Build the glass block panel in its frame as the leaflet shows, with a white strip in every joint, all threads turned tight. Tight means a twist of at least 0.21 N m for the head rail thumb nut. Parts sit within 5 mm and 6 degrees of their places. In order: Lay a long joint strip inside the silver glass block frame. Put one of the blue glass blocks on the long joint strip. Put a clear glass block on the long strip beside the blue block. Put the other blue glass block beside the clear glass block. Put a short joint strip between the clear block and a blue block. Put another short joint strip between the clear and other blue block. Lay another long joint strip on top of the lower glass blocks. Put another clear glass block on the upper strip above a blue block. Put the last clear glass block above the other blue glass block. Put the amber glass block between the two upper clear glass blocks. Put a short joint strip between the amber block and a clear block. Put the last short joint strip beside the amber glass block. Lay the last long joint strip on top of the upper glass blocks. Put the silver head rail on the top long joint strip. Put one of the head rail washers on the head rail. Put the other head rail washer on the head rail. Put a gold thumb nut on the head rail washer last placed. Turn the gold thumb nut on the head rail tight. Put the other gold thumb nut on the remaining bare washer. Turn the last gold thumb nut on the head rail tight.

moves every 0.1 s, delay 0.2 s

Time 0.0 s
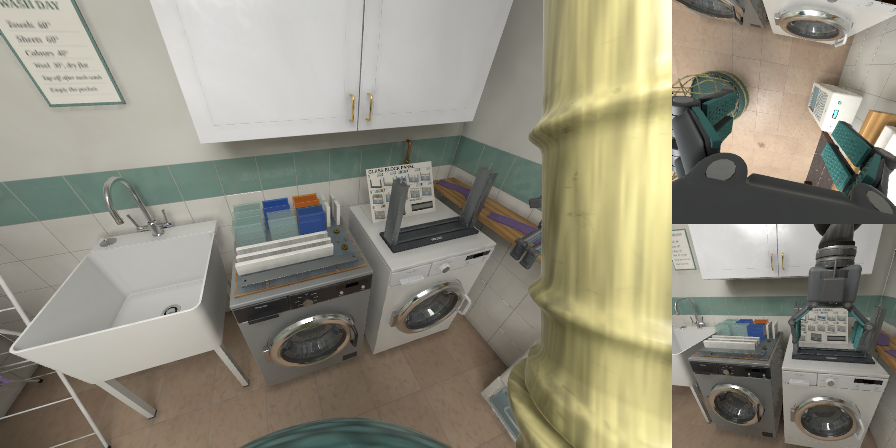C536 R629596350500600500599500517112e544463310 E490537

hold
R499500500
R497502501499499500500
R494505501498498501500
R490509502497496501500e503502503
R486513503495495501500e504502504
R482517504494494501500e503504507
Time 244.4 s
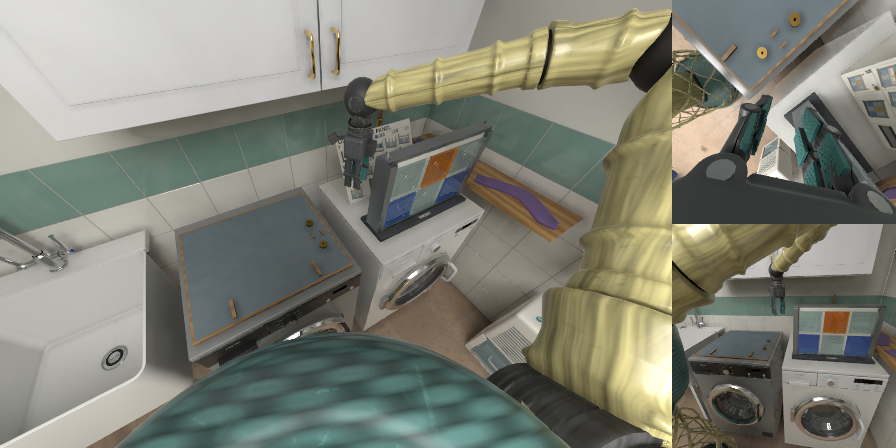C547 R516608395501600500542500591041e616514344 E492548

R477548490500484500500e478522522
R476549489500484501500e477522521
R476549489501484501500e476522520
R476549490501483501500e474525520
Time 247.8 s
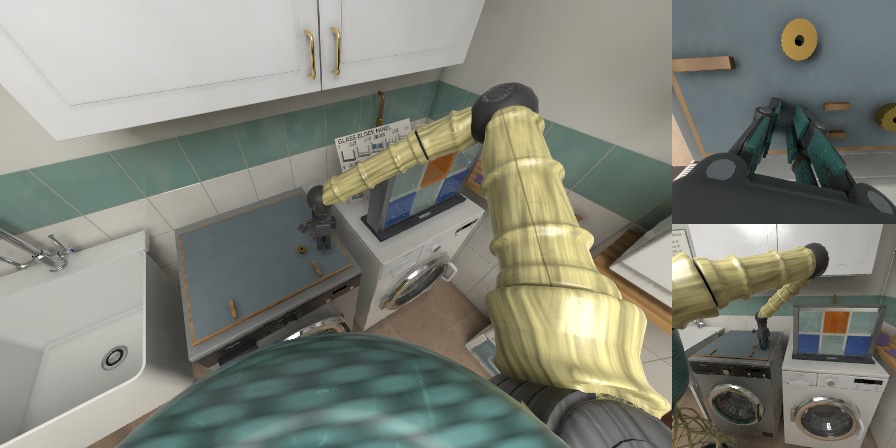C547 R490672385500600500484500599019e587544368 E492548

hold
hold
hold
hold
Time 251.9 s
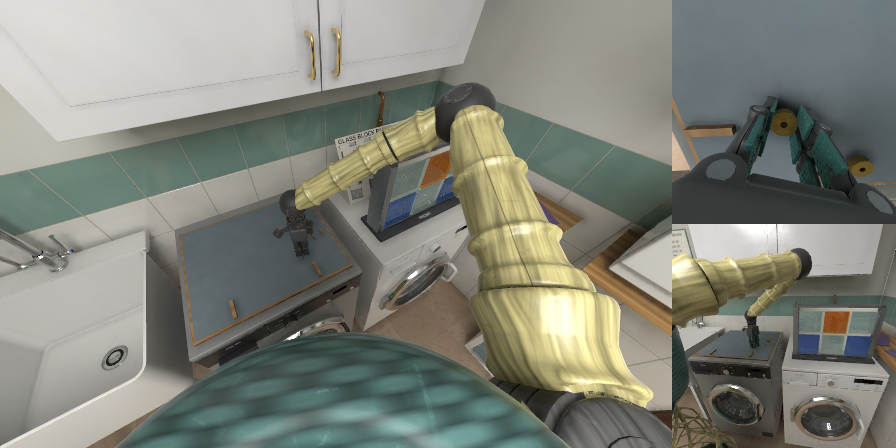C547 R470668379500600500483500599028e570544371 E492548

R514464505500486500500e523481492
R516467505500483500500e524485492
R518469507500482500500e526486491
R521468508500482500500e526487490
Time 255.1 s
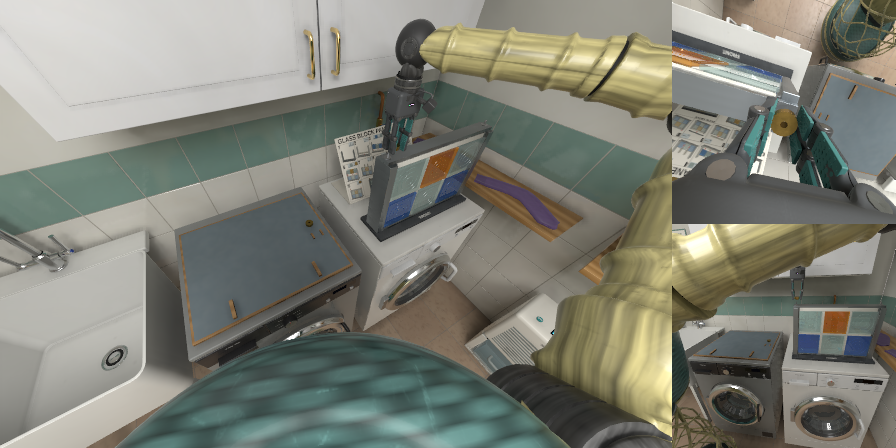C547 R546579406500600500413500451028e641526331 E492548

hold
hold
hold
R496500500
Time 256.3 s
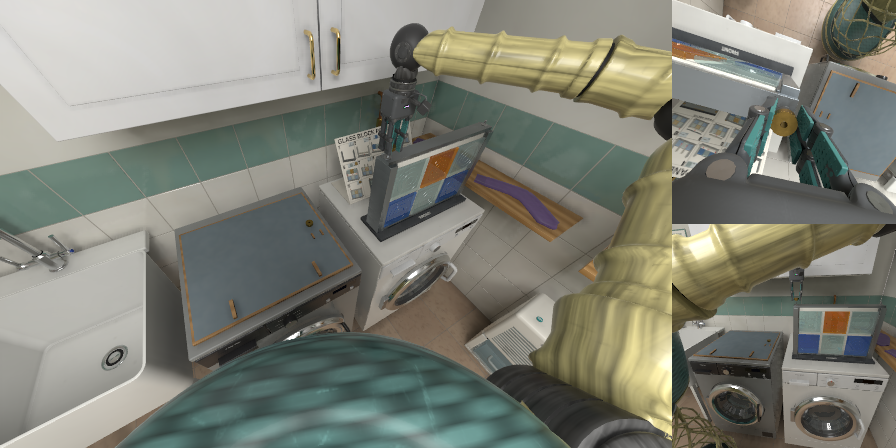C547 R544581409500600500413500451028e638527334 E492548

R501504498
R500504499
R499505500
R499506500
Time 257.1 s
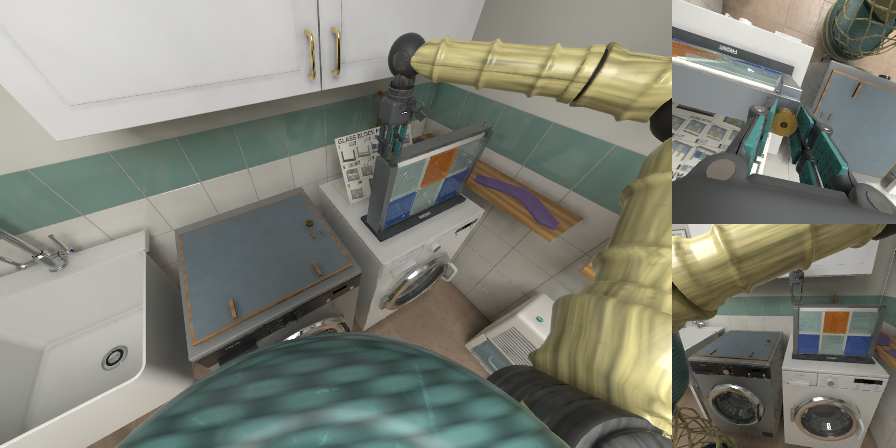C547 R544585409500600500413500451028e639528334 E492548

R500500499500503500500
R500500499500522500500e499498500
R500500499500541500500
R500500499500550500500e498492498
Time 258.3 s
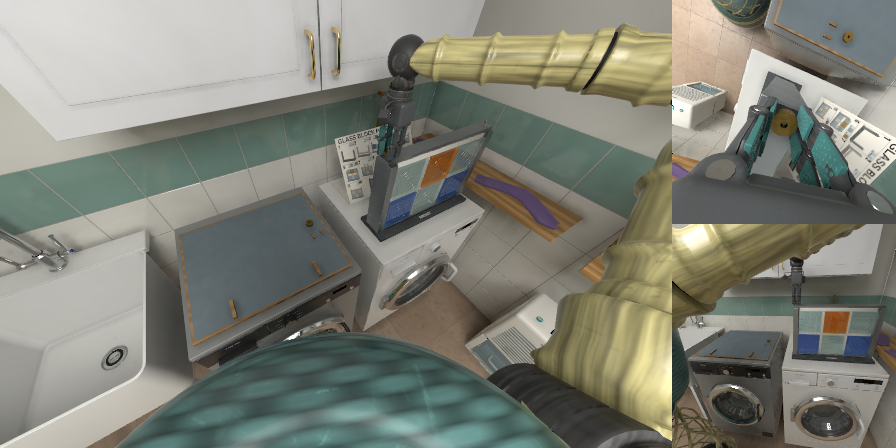C547 R544586409500600501461499592028e636519332 E492548

R500500499500553500500
R500500499500552500500e495488496
R500500499500552500500
R500500499500552500500e494487496
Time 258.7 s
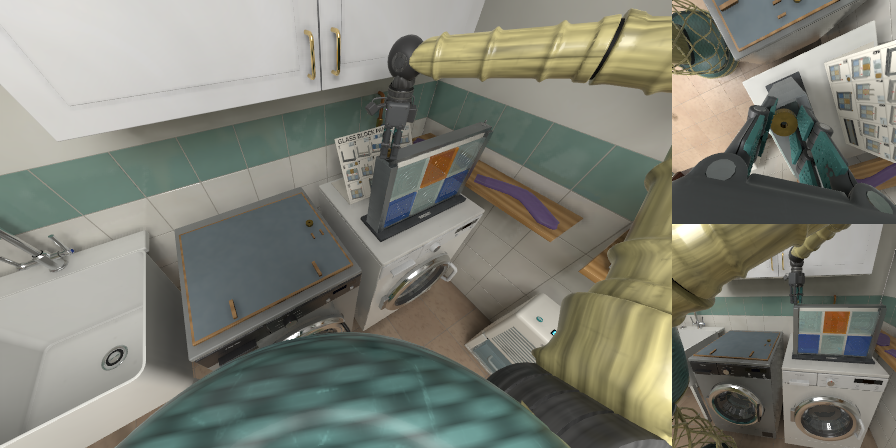C547 R544586409500600501528499596028e635514330 E492548

R500500499500552500500
R500500499500552500500e493485496
R500500499500552500500
R500500499499552500500e491484495
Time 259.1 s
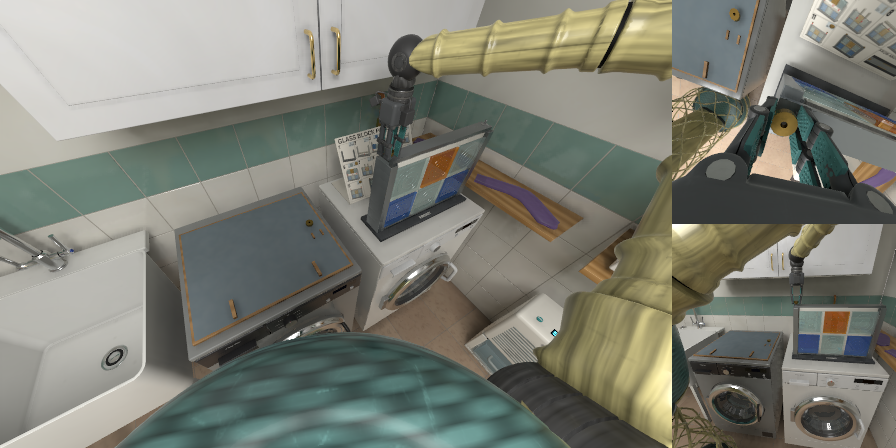C547 R544586409500600501592500539028e631507328 E492548

R500500499500552500500
R500500499500552500500e490482494
R500500499500551501500
R500500499500551501500e487481494
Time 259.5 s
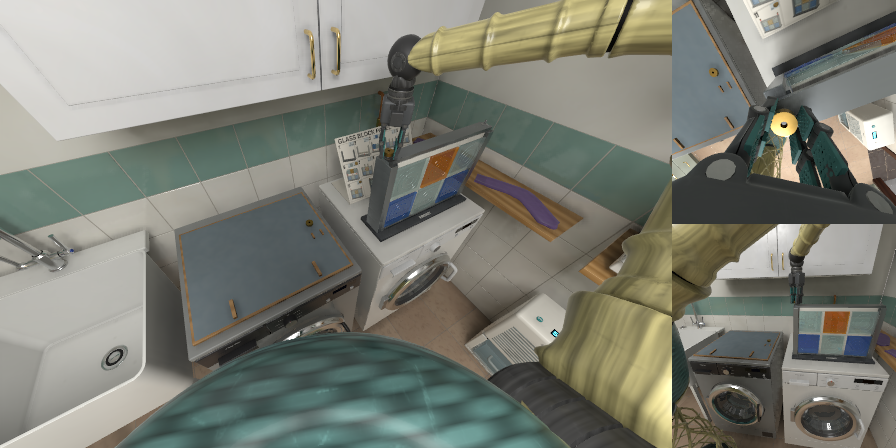C547 R544586409500600501593500463028e627499326 E492548

R500500499500552500500e485481494
R500500499500552500500
R500500499500552500500e481478493
R500500499500551500500
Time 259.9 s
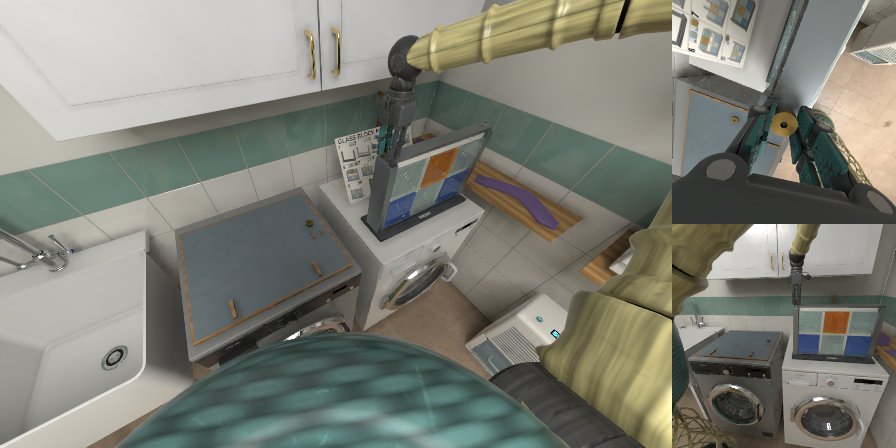C547 R544586409500600501539501408028e620490323 E492548

R500500499500552500500e477477493
R500500499500552500500
R500500499499548500500e474479492
R500500499499530500500
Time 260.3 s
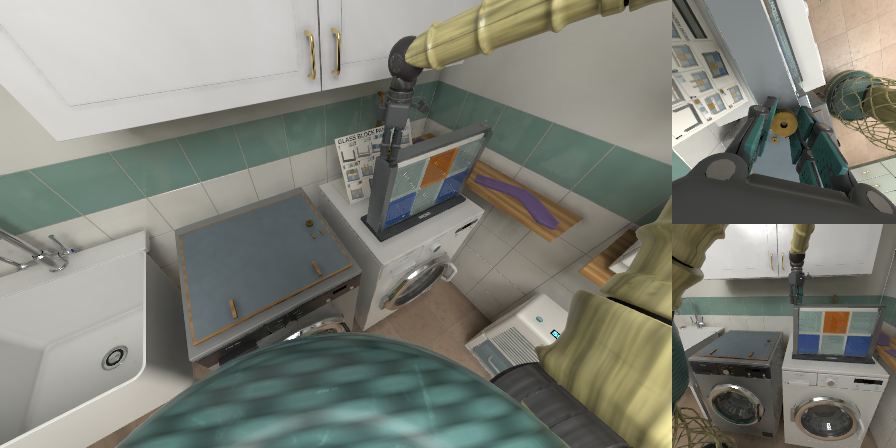C547 R544586409500600501463501407028e610480320 E492548

hold
hold
R500500499500500500500
hold
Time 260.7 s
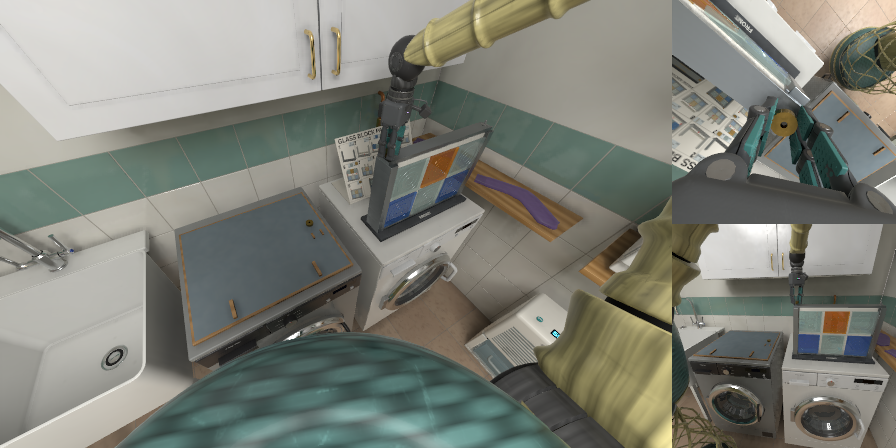C547 R544586409500600501440500420028e606477319 E492548

hold
R500500499500498500513
R500500499500492500500
R500500499500474500500e515512505
R500500500500457500500e525521509
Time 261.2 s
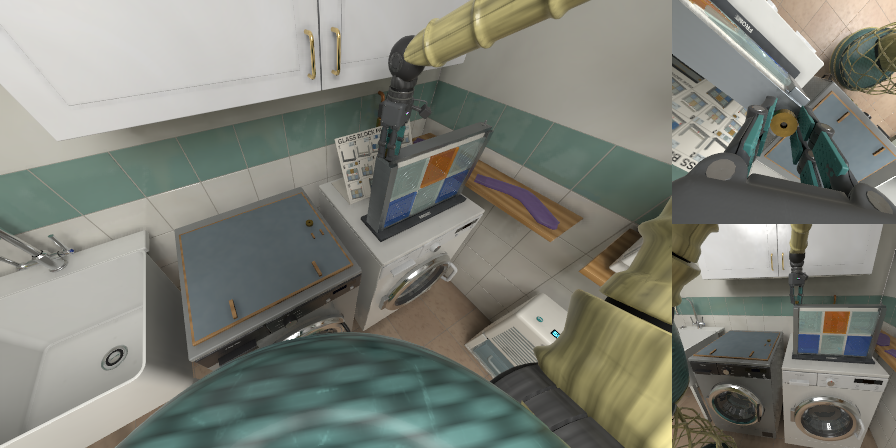C547 R544586408500600501444500417042e606477319 E492548

R500500501500449500500e527525510
R500500501500448500500e524525509
R499500499500448500500e522524508
R498499499500447500500e520523508
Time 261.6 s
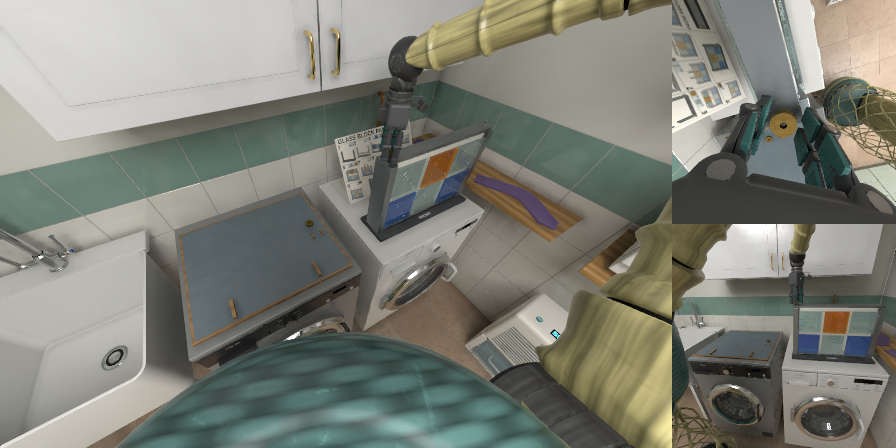C547 R544586409500600500511500401041e617487322 E492548

R499500499500447500500e517522507
R500501500500447500500e516522507
R500500500500448500500
R499500500500448500500e513520506
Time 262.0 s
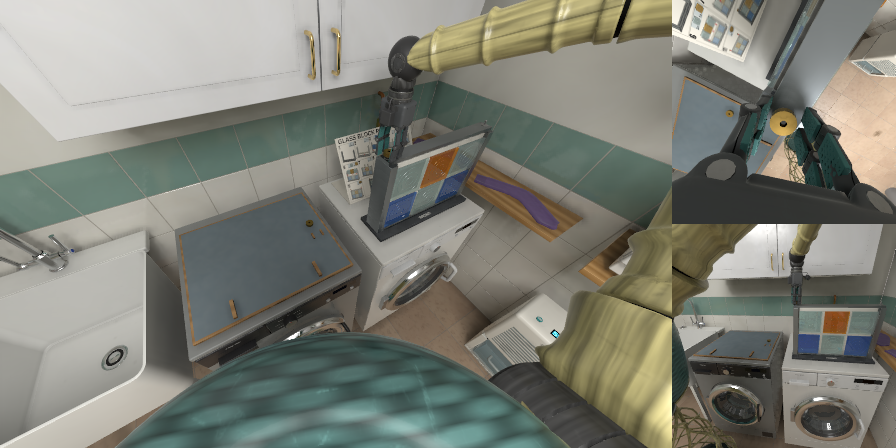C547 R544586408500600500579500439041e625497325 E492548

R498500500501448500500
R499500500501447500500e512519505
R500500499500447500500
R500500499500448500500e509517505
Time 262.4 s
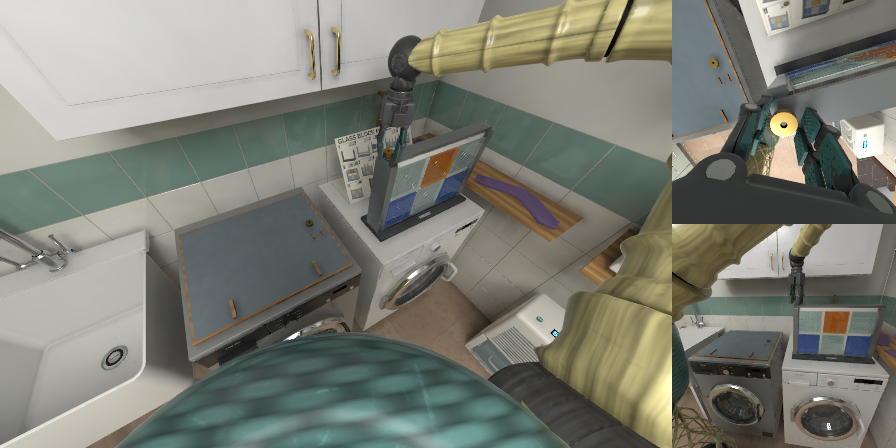C547 R544586409500600501600500504041e629503327 E492548

R499500500500448500500
R499500500500447500500e507516505
R499500499500447500500
R500500500501447500500e506515504
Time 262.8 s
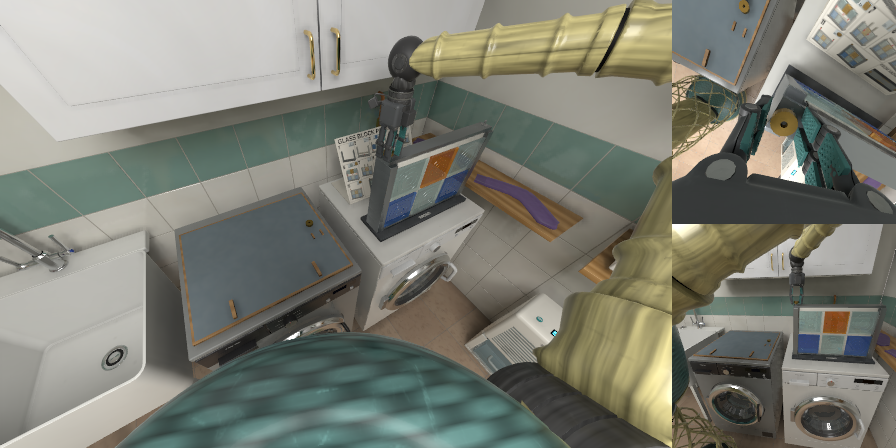C547 R544586409500600500560500580041e634512330 E492548

R499499500501448500500
R499500499500448500500e505514504
R499500500500448499500
R500500500500447499500e504513504
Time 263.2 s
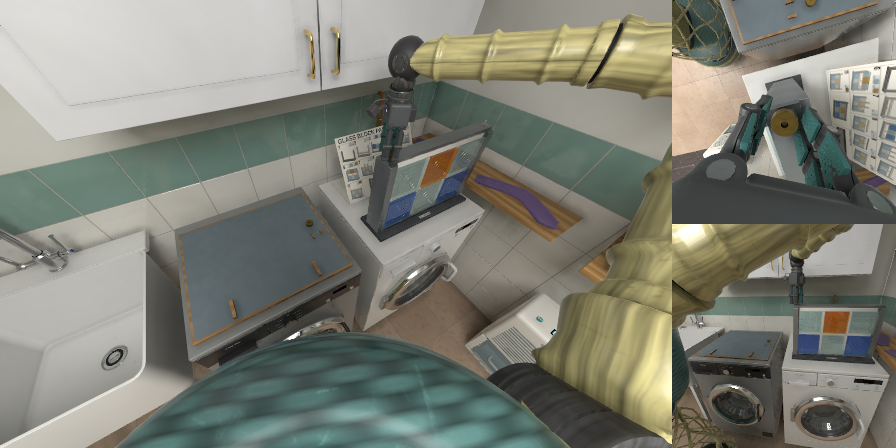C547 R544586408499600500484500599041e636517331 E492548

R499499500500448500500
R500500499500451500500e504512503
R499500499500466500500
R499500500500483500479
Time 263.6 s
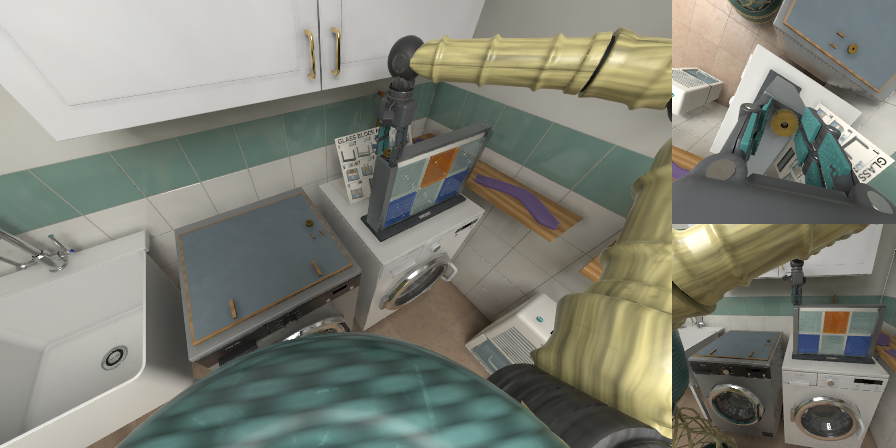C547 R544586409500600500419500559041e638523333 E492548

R499500500500492500500
R499499499500500500500
R500500499500521500500
R500500499500541500500e499494498
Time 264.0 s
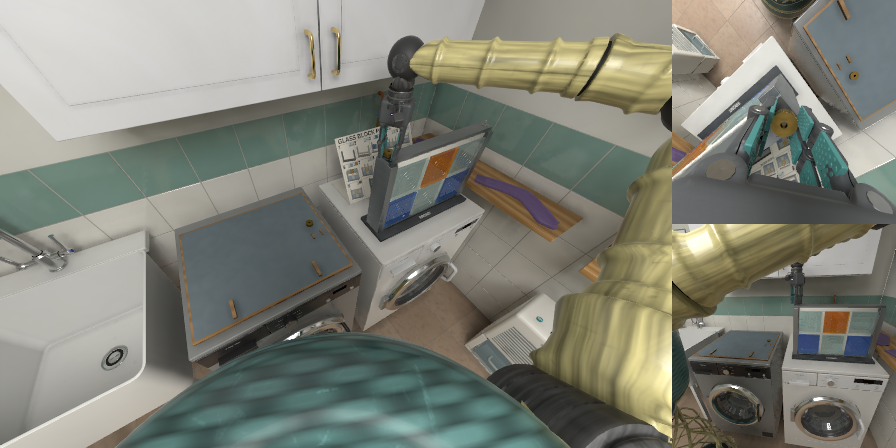C547 R544586409500600500411500546028e638523333 E492548

R500500499500550500500
R500500499500552500490
R500500499500552500500e496489497
R500500499500552500500
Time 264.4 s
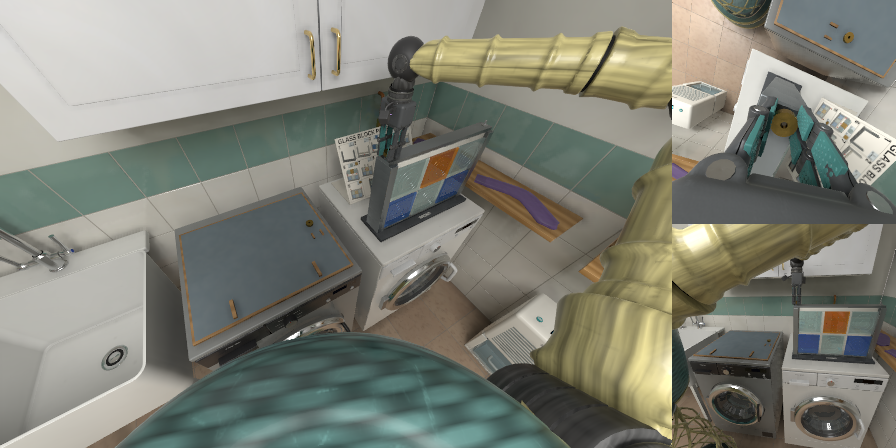C547 R544586409500600500460500592028e636519332 E492548

R500500499500552500500e496488496
R500500499500552500500
R500500499500552500500e495487496
R500500499500552500500
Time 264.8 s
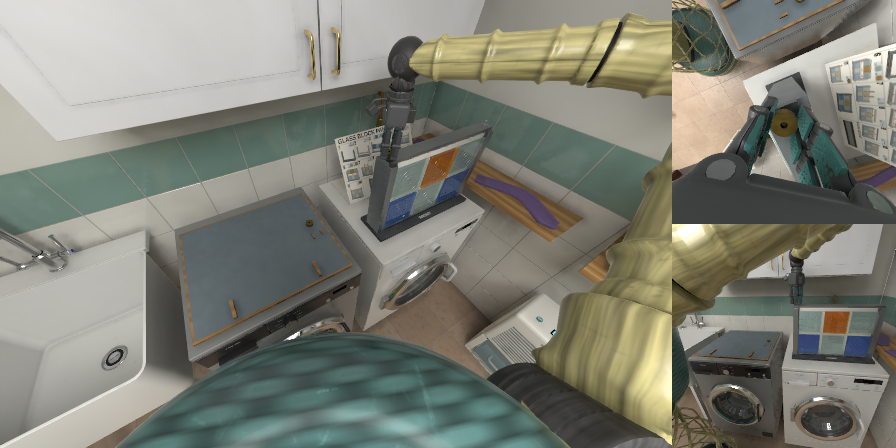C547 R544586409500600500527500596028e635515331 E492548

R500500499500552500500e494486496
R500500499500553500500
R500500499500554500500e492485495
R500500499500554500500
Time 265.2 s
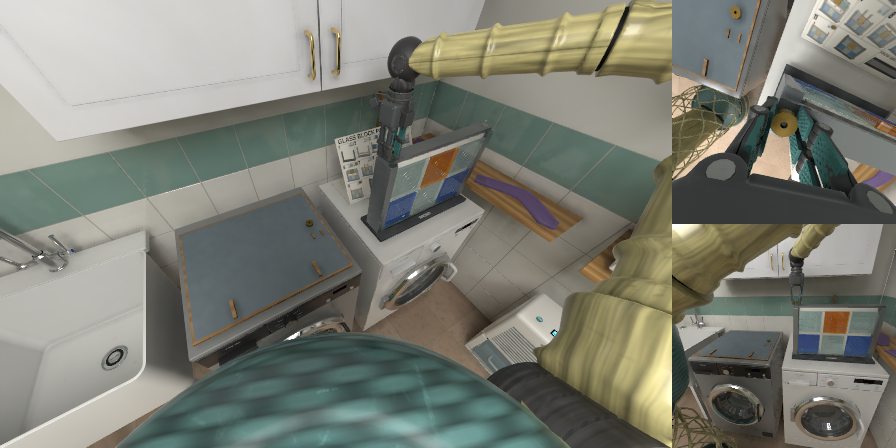C547 R544586409500600500592500540028e632507328 E492548

R500500499500554500500e491483495
R500500499500554500500
R500500499500554501500e488481494
R500500499500554500500
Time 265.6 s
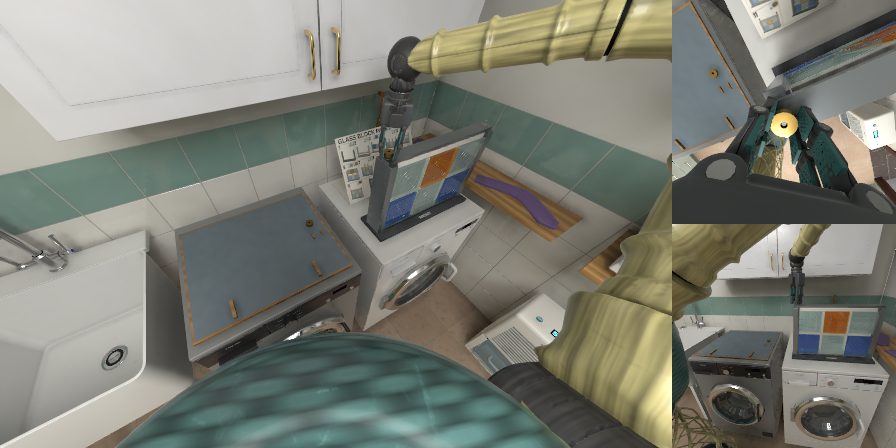C547 R544587409500600500592500461028e627500326 E492548

R500500499500554500500e485480493
R500500499500555500500
R500499499500554500500e482478492
R500499499500554500500
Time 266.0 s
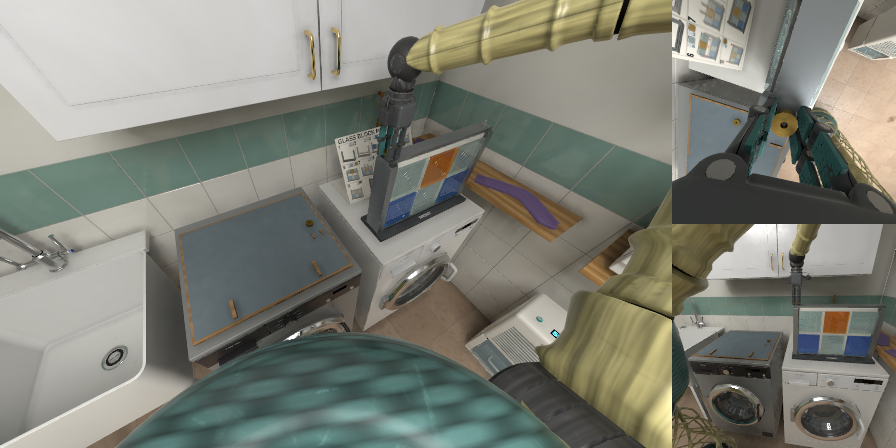C547 R544586409500600500535500406028e620490323 E492548

R500499499500553500500e476476492
R500499499500554500500
R500499499500542500500e479481493
R500499499500521500500
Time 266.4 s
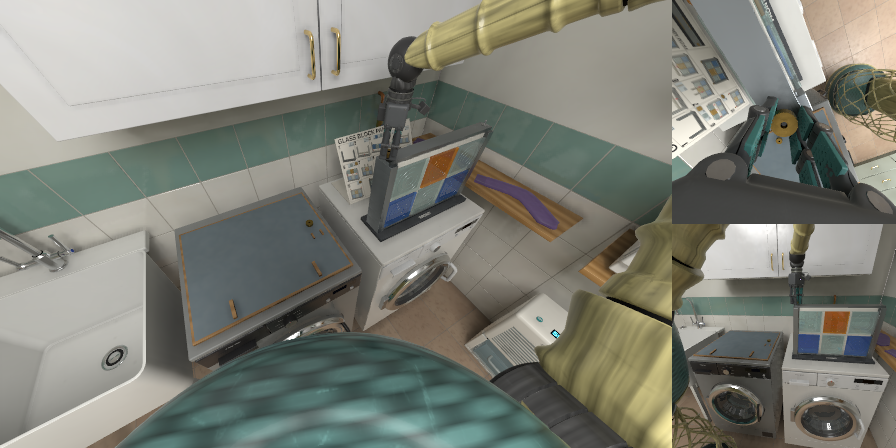C547 R544587409500600501456500410028e610480320 E492548

hold
hold
R500499499500500500500
hold
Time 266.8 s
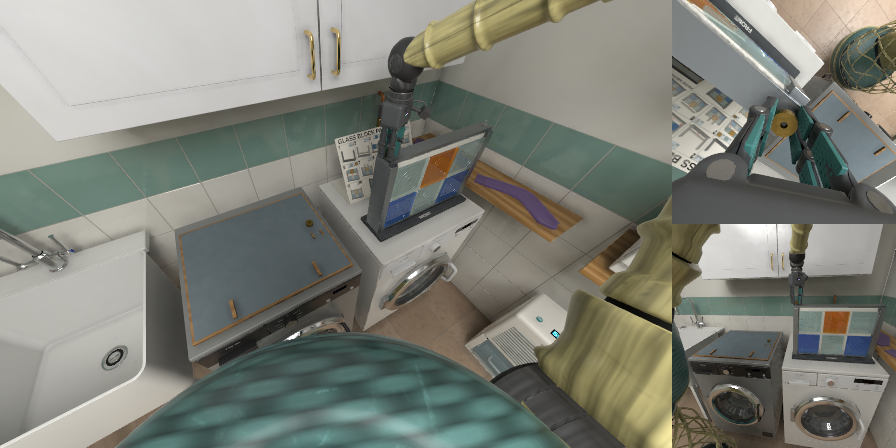C547 R544587409500600501440500420028e607478319 E492548

hold
hold
R500499499500500500500
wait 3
R500499499500499500513
R500499499500497500500e498498500
R500499499500492500500e494496499
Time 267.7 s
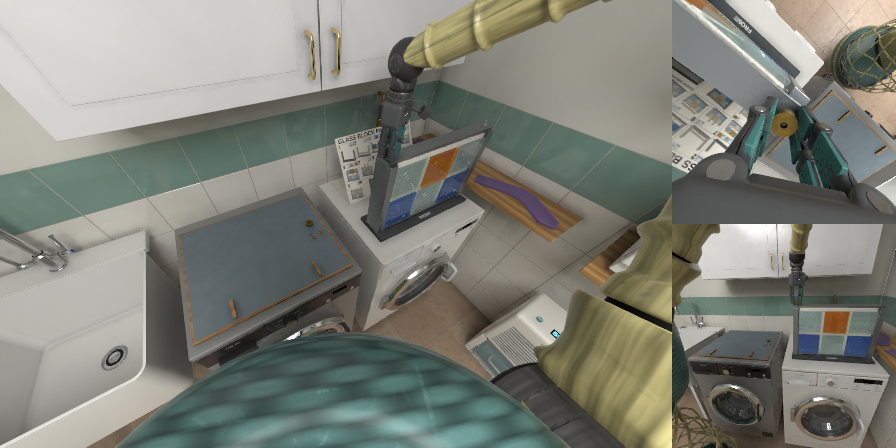C547 R544587409500600501439500421028e607478319 E492548

R499500500500478500500
R499500500500464500500
R500500500500455500500
R501500500500451500500e523521508
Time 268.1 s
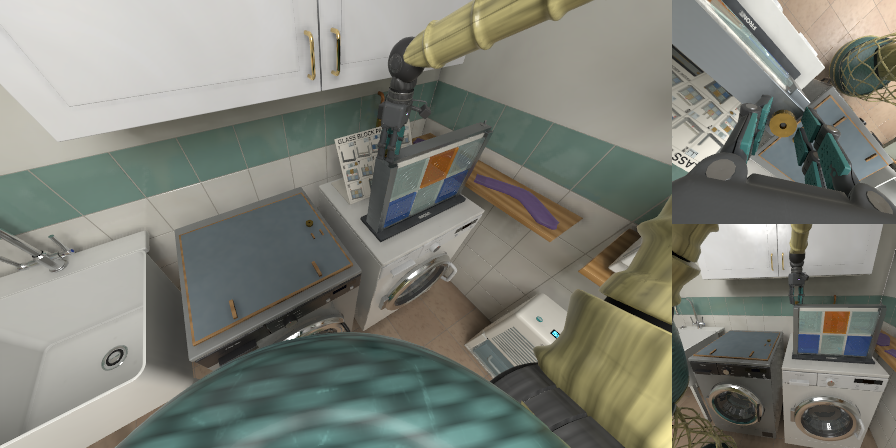C547 R544586409500600501460500409041e609479320 E492548

R500500500500448500500e525525509
R499500500500447500500e523525509
R499500500500448500500e520523508
R499500500500448500500e518522507
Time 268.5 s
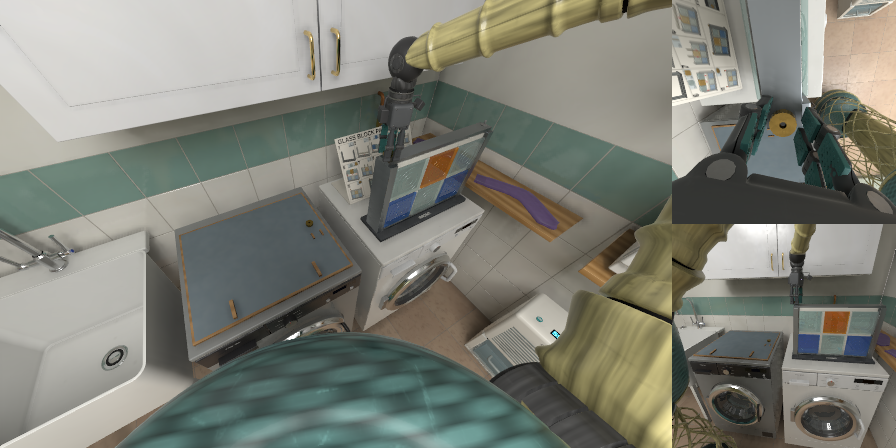C547 R544587409500600500533500406041e619489323 E492548

R499500499500447500500e517522507
R499500499501448500500
R499500499501447500500e513520506
R499500500500448500500
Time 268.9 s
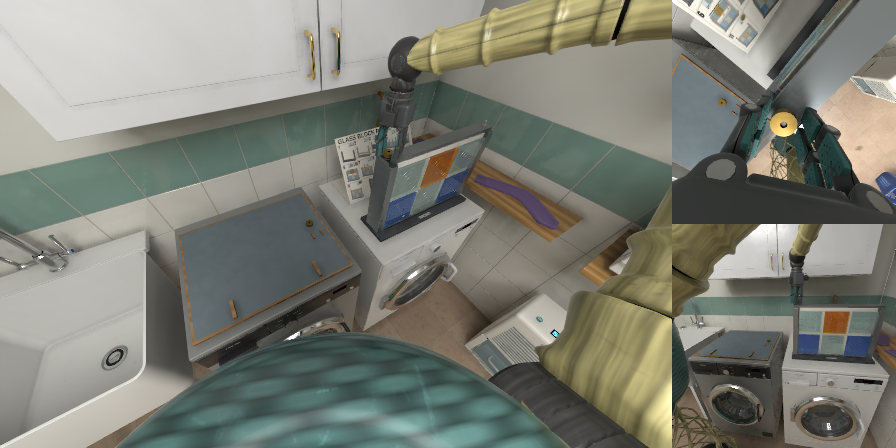C547 R544587408500600500590500457041e626498326 E492548

R500500500500448500500e510519506
R500500500500448500500
R500500500500448500500e509518506
R499500499500448500500
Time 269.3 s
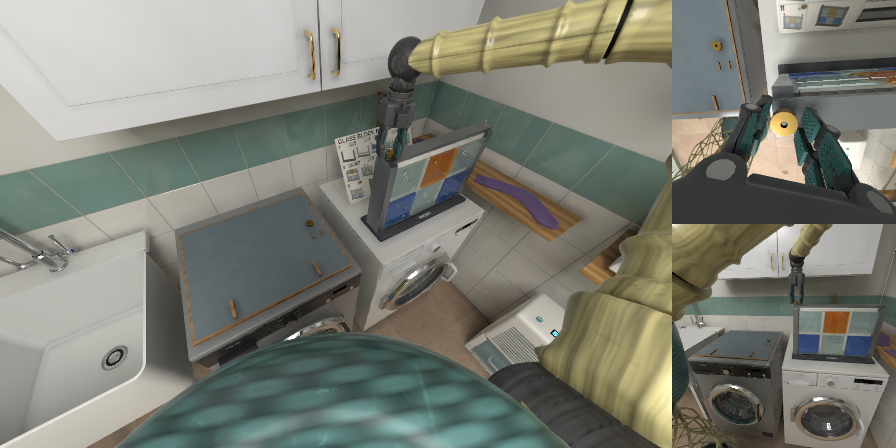C547 R544586408500600500594500535041e631506328 E492548

R499500500501448500500e507516505
R499500500500448500500
R500500499500447500500e506515504
R499500499501447500500
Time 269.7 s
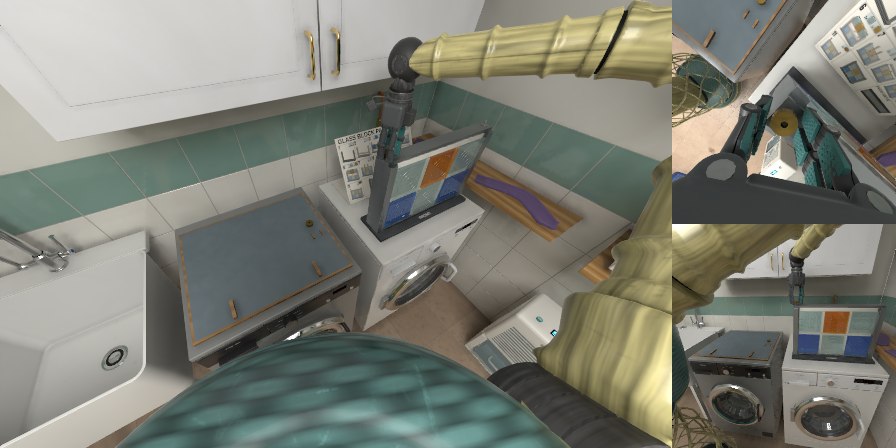C547 R544587409500600500541500591041e634513330 E492548

R499500499501448500500e505514504
R499499500500448500500
R500500500500448499500e504513504
R499500500500447500500
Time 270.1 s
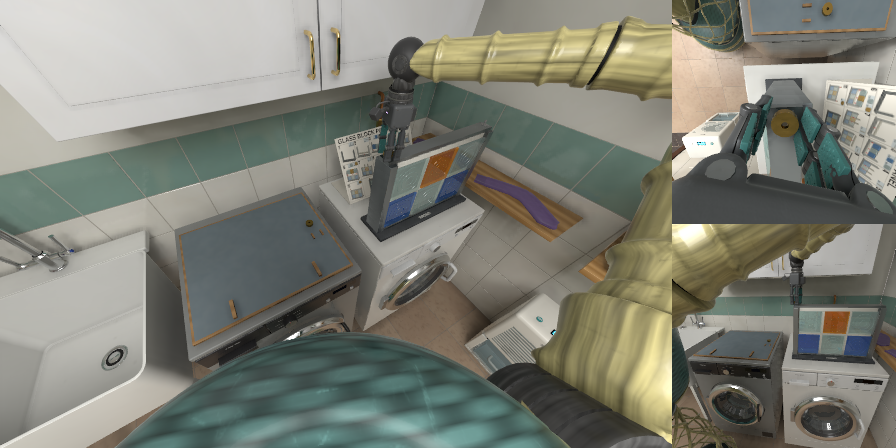C547 R544586408499600501464499593041e636519332 E492548

R499500500500459500500
R500499499500477500479
R499499499500489500500e502505501
R499500499500496500500
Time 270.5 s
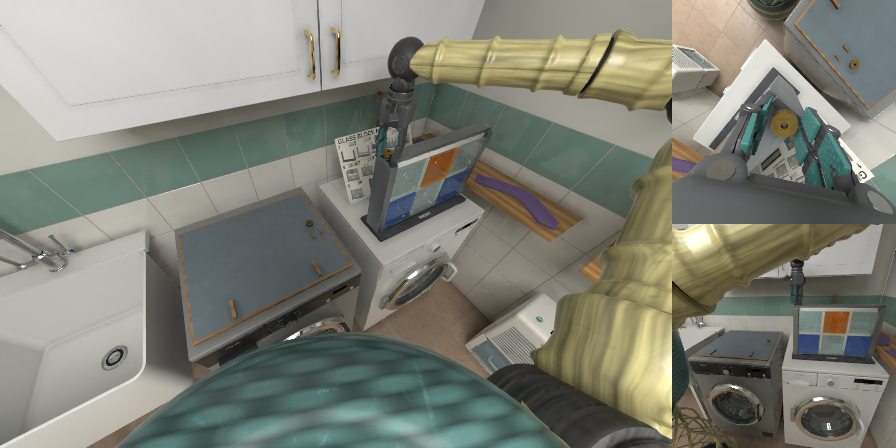C547 R544587409500600500414500550040e637522332 E492548

R500500499500512500500
R500500499500534500500
R500500499500548500500e497490497
R500500499500552500500
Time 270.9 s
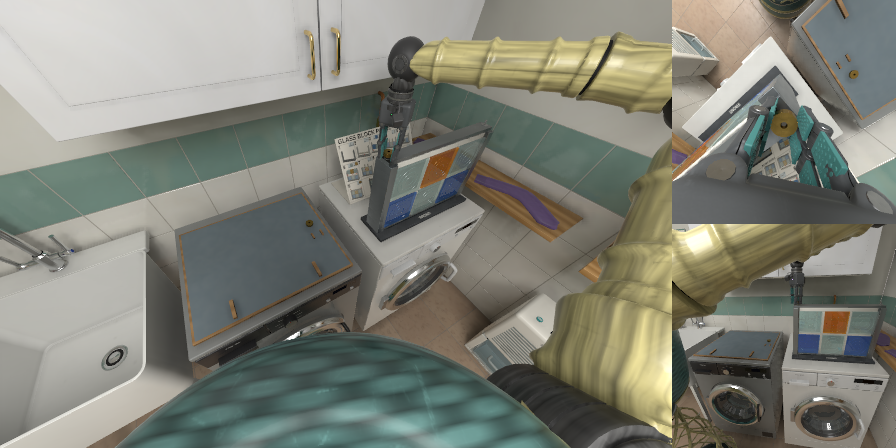C547 R544587409500600500418500557028e637521332 E492548

R500500499500552500500e496489497
R500500499500552500500
R500500499500552500500e495488497
R500500499500553500500
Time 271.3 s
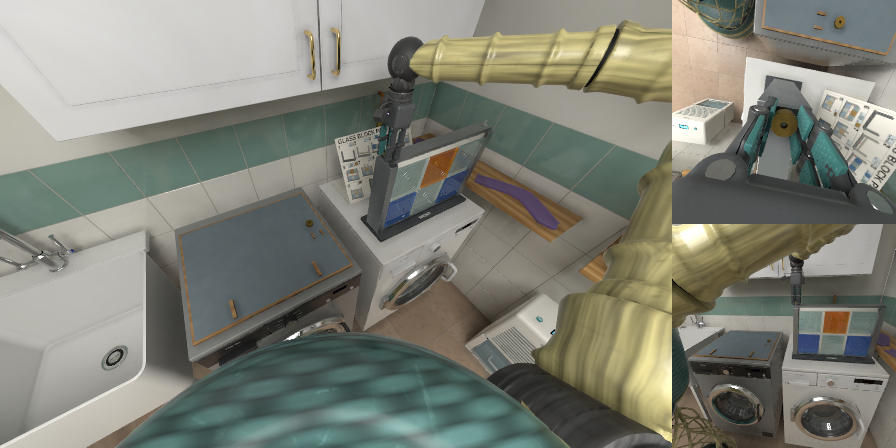C547 R544587409500600501471499596028e636517331 E492548

R500500499500553500500e495487496
R500500499500552500500
R500500499499552500500e494486496
R500500499499553500500
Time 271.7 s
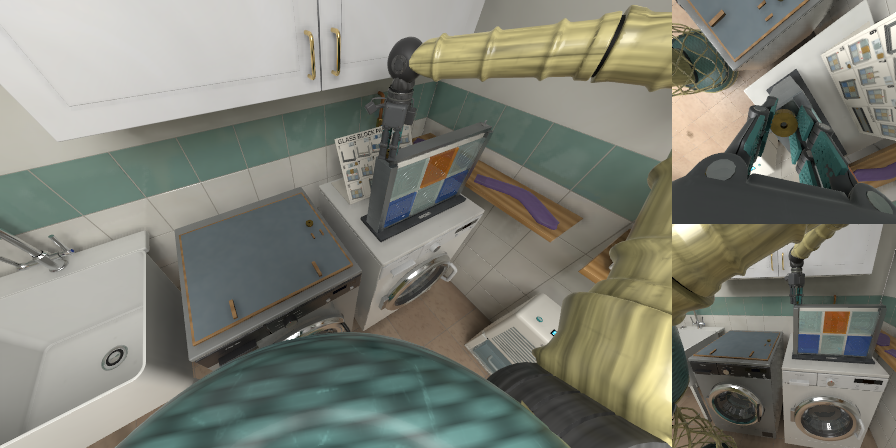C547 R544587409500600501554499584028e633510329 E492548

R500500499500555500500e492484495
R500500499500555500500
R500500499499555500500e490482494
R500500499500555500500
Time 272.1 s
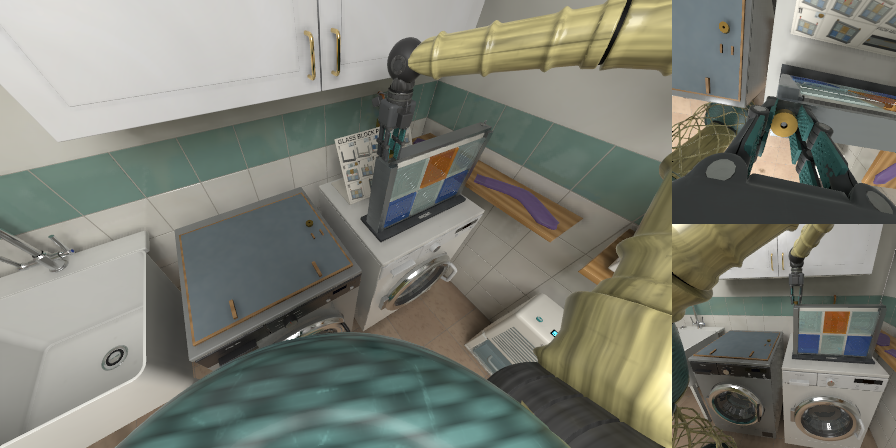C547 R544587409500600501598500520028e629503327 E492548

R500500499500555500500e487481494
R500500499500555500500
R500500499500554501500e484479493
R500500499500554500500e483479493
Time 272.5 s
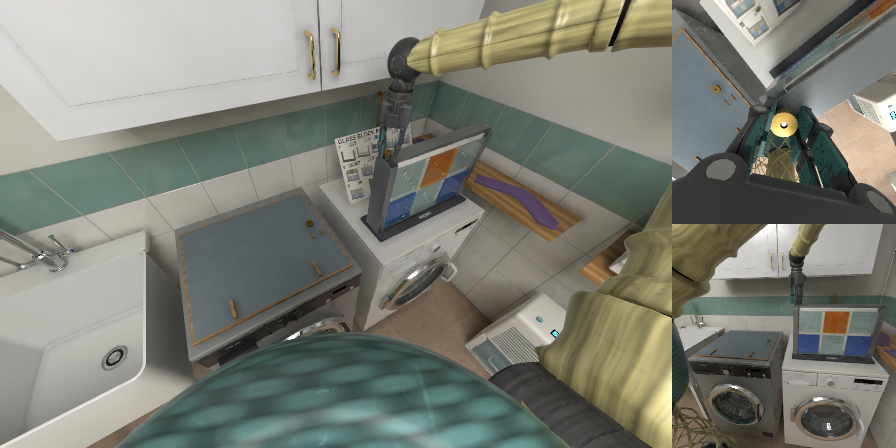C547 R544587409500600501581500441028e623494325 E492548

R500500499500555500500
R500500499500554500500e477476492
R500500499500554500500
R500500499500554500500e472476492
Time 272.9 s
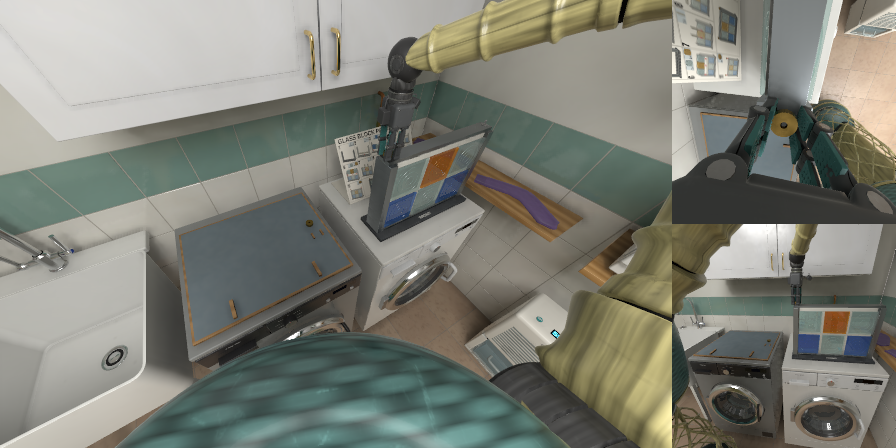C547 R544587409500600501512501401028e614484322 E492548

R500500499500549500500
R500499499500529500500
hold
hold
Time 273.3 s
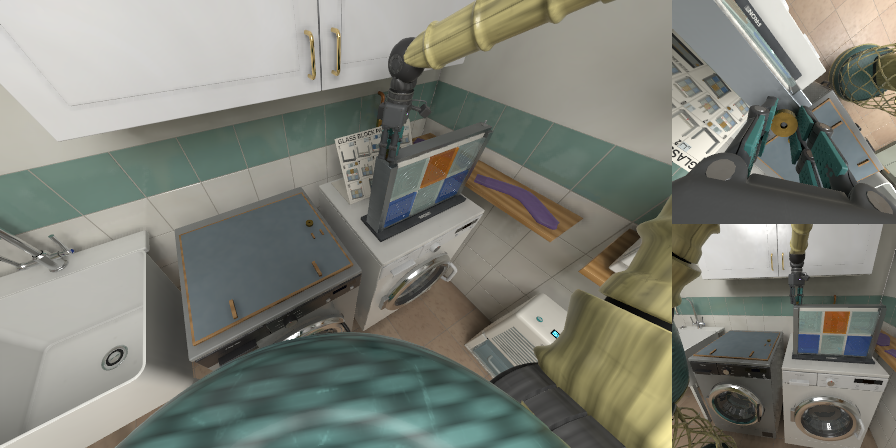C547 R544587409500600501443500418028e604476319 E492548

R500499499499500500513
R500499499499498500500e503503502
R500499499500493500500e507505502
R500500500500475500500
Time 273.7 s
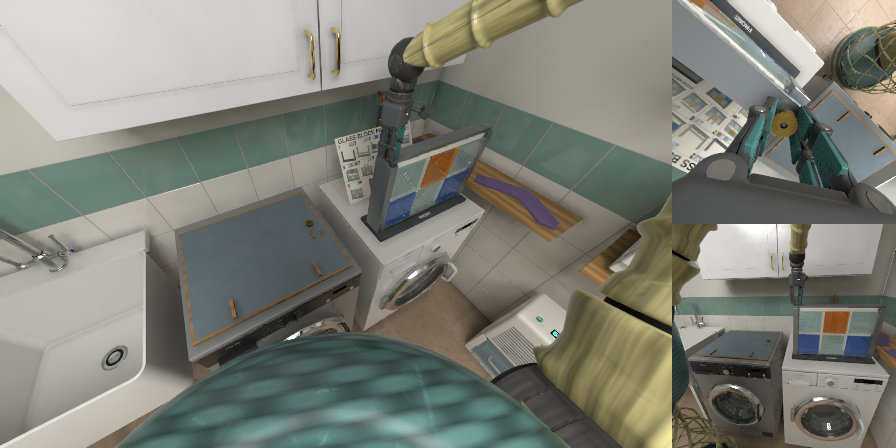C547 R544587408500600500440500420033e604476319 E492548

R499501500500457500500e524520508
R500501500500449500500e528525509
R500500500500447500500e527525509
R499500500500447500500e524524508
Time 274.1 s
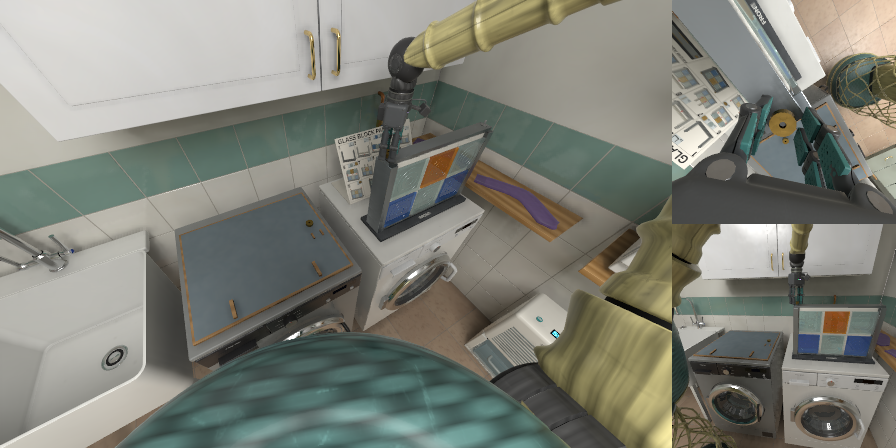C547 R544587408500600500481500402041e613483321 E492548

R499500500500448500500e521523508
R499500500500448500500e519523507
R500500500500448500500
R500500499500448500500e515521506
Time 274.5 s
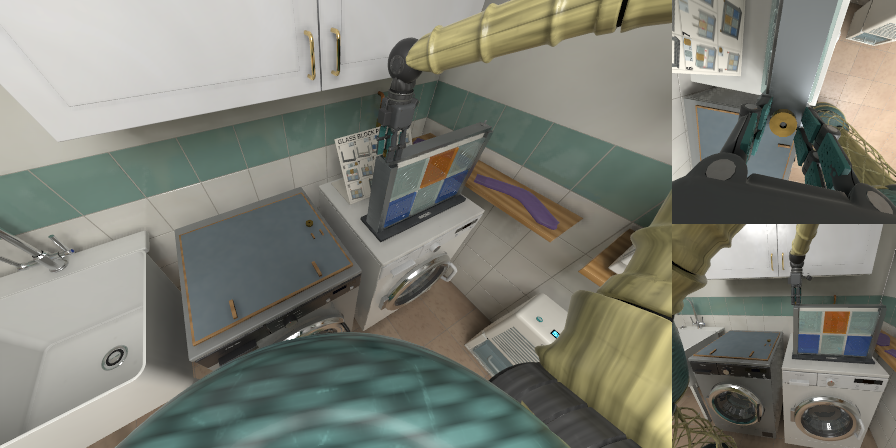C547 R544587409500600500549500413041e621491324 E492548

R499500499501447500500
R499500500501448500500e513520506
R499500500500448500500
R500500500500448500500e510518506
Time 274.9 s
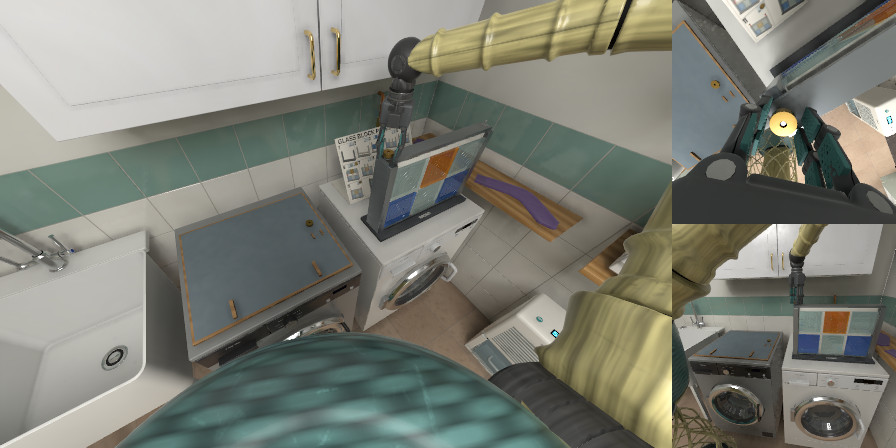C547 R544587408500600501599500484041e629502327 E492548

R500500500500447500500
R499500499500448500500e508517505
R499500499500448499500
R499500499500447500500e506516505
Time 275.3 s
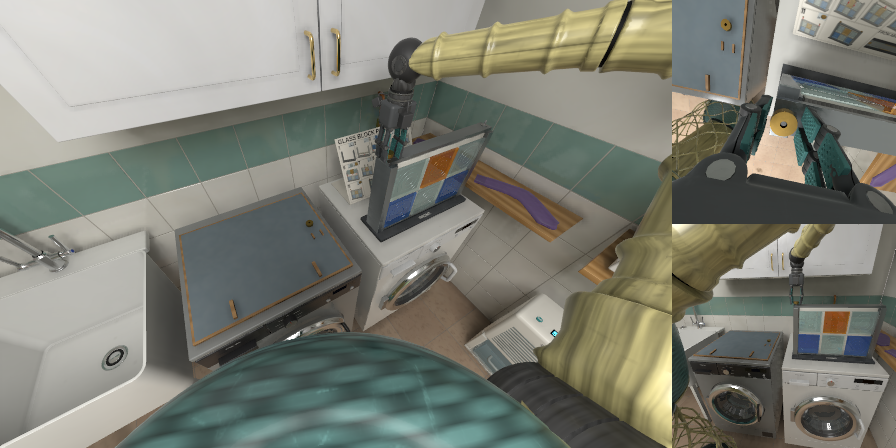C547 R544587409499600500581500559041e633510329 E492548

R499499500500448500500
R500501500500448500500e506515504
R499500500500447500500
R499500500500447500500e506515504
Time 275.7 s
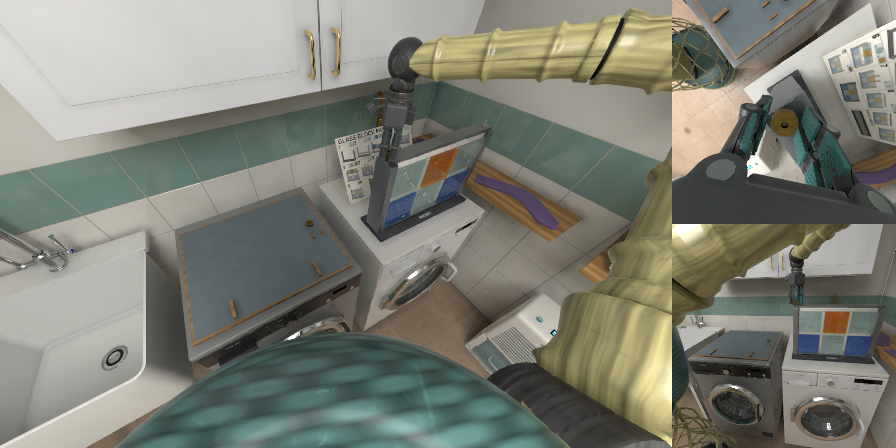C547 R544587409500600500514500599041e635516331 E492548

R499499499501447500500
R500500499500448500500
R500500500500451500500e503511503
R499500500500466500500
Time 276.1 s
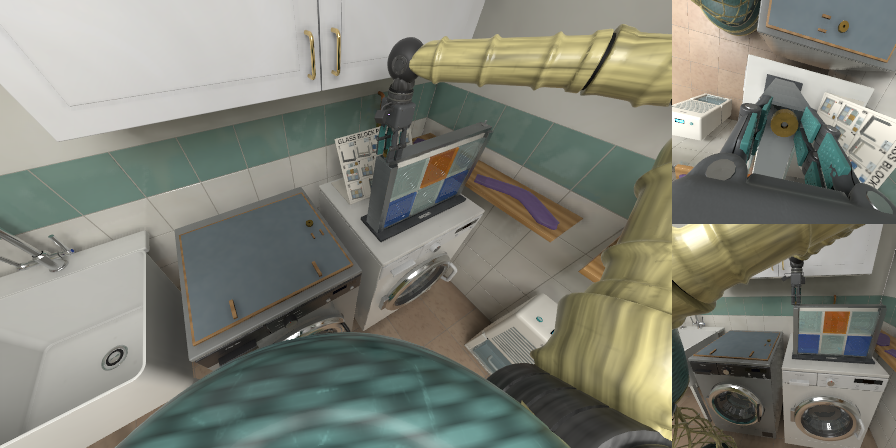C547 R544587408500600500447500585041e637520332 E492548

R499500500500483500479
R499499499500492500500
R499500499500500500500
R500500499500521500500e500498499
